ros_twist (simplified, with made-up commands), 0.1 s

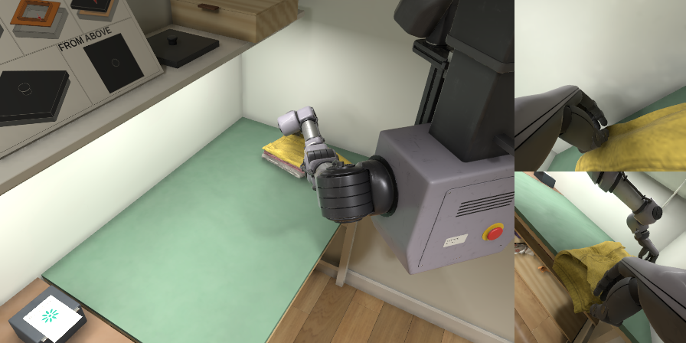R 473 -167 22, 10 18 -98, 50 84 20, 14, tips 15 32 125, 22 61 125, 5 61 125, -12 61 121, -31 62 109. L 788 9 59, 37 -16 -91, -75 53 -40, 5, tips 16 -39 123, 21 -59 125, 5 -59 125, -12 -59 122, -31 -60 109. Base. Camera -506 569 938, 76 -23 -61, -28 -96 1

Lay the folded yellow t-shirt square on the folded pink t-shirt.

right_twist: {linear: {x: -0.008, y: -0.012, z: 0.011}, angular: {x: 0.00, y: 0.00, z: 0.00}}
right_gripper: {position: 0.021}
right_thumb: {thumb_x: -0.002, thumb_y: -0.031, thumb_z: -0.001}
right_index: {index_x: 0.006, index_y: 0.033, index_z: -0.003}
right_middle: {middle_x: 0.000, middle_y: 0.038, middle_z: 0.001}
right_ring: {ring_x: -0.006, ring_y: 0.034, ring_z: 0.000}
right_little: {little_x: -0.008, little_y: 0.034, little_z: 0.000}
left_twist: {linear: {x: 0.003, y: -0.007, z: 0.021}, angular: {x: 0.00, y: 0.00, z: 0.00}}
left_gripper: {position: 0.025}
left_thumb: {thumb_x: -0.004, thumb_y: 0.050, thumb_z: -0.002}
left_index: {index_x: 0.006, index_y: -0.029, index_z: 0.000}
left_middle: {middle_x: 0.000, middle_y: -0.029, middle_z: -0.001}
left_ring: {ring_x: -0.003, ring_y: -0.029, ring_z: 0.000}
left_little: {little_x: -0.005, little_y: -0.030, little_z: 0.000}
cmd_vel: {linear: {x: 0.000, y: 0.000}, angular: {z: 0.00}}
